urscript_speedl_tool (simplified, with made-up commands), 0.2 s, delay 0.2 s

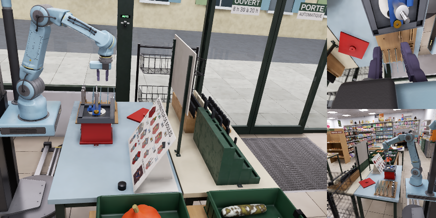R -254 499 1402, 1 100 -1, -99 1 -17, 31. Base. Camera 1625, 4 42 91, 100 -9 0

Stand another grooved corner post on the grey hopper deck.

speedl(in_tool([-0.202, 0.083, 0.089, 0.00, 0.00, 0.00]), a=5)
rq_move(147)
set_base([0.000, 0.000, 0.00])
